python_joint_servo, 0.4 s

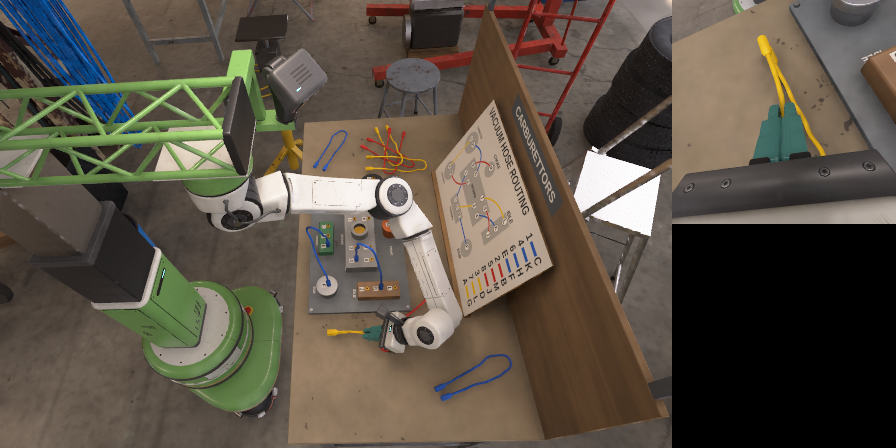R joints -18 73 120 78 -111 -88 -43, 615 -163 45, -67 18 -72, 26 97 0, 5. Torso joints 482. Base. Camera 592 -495 1125, -5 55 -84, 100 0 -7
arm.servo_j([-0.312, 1.278, 2.099, 1.366, -1.942, -1.537, -0.755])
arm.gripper.move(0.005)
torso.move(0.482)
base.move(0.000, 0.000, 0.000)

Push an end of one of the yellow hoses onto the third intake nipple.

arm.servo_j([-0.270, 1.244, 2.074, 1.237, -2.063, -1.688, -0.716])
arm.gripper.move(0.000)
